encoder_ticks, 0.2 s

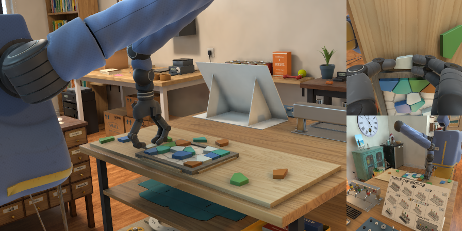R joints 115 15 -118 129 -59 5 -162, 535 14 868, 2 0 -100, 100 3 2, 36, tips 0 -31 159, 15 27 160, -15 28 160. Torso joints 617. Camera -273 -1321 1341, 55 80 -23, 81 -58 -6
3360,2224,703,3514,1373,2110,199,36,0,-31,159,15,27,160,-15,28,160,617

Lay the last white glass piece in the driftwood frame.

3372,2232,713,3520,1368,2125,212,21,0,-26,157,15,24,159,-15,25,159,617
